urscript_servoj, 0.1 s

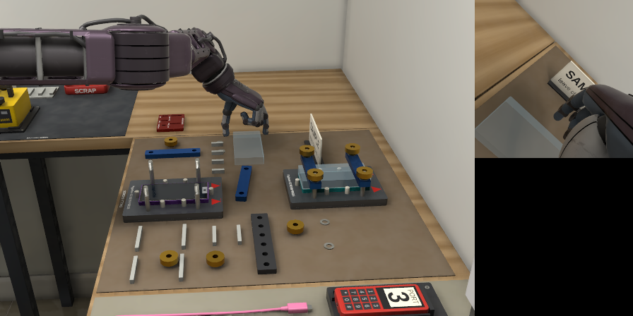R joints 86 18 -103 75 52 -71 90, 624 -52 49, -1 1 -100, 94 -34 -1, 45, tips 13 0 104, 13 79 105, 5 36 62, -8 33 55, -18 33 50. Torso joints 617. Base. Camera 190 -968 537, 36 80 -48, 91 -42 -2
servoj([1.4963, 0.3075, -1.8048, 1.3122, 0.9018, -1.2348, 1.5699])
rq_move(111)
set_thumb([0.013, 0.000, 0.104])
set_index([0.013, 0.079, 0.105])
set_middle([0.005, 0.036, 0.062])
set_ring([-0.008, 0.033, 0.055])
set_little([-0.018, 0.033, 0.050])
set_torso([0.617])
set_base([0.000, 0.000, 0.0000])

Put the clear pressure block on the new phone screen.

servoj([1.4852, 0.2790, -1.8009, 1.2677, 0.8961, -1.2470, 1.5970])
rq_move(112)
set_little([-0.018, 0.033, 0.049])
set_base([0.000, 0.000, -0.0001])
